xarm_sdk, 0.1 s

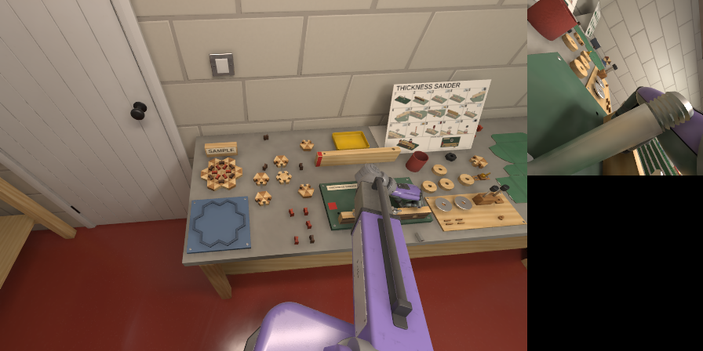R 631 -168 47, -20 -53 -83, 33 -83 45, 4, tips 15 32 122, 16 66 123, 6 36 87, -9 32 79, -18 32 71. Base. Camera 26 196 831, 57 20 -80, 33 -94 0
arm.set_servo_cartesian([630.9, -167.8, 46.8, 151.4, 19.8, 11.3])
arm.set_gripper_position(34)
arm.move_thumb(15.1, 32.4, 122.5)
arm.move_index(15.5, 65.8, 122.5)
arm.move_middle(6.0, 36.4, 86.7)
arm.move_ring(-8.8, 31.8, 78.8)
arm.move_little(-18.3, 32.2, 70.5)
base.move(0.0, 0.0, 0.0)

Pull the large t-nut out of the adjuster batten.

arm.set_servo_cartesian([631.0, -168.3, 45.0, 152.0, 19.4, 11.5])
arm.set_gripper_position(0)
arm.move_thumb(18.1, 57.4, 110.5)
arm.move_index(19.5, 40.8, 114.5)
arm.move_middle(6.0, 34.4, 82.7)
arm.move_ring(-8.8, 30.8, 74.8)
arm.move_little(-17.3, 31.2, 66.5)
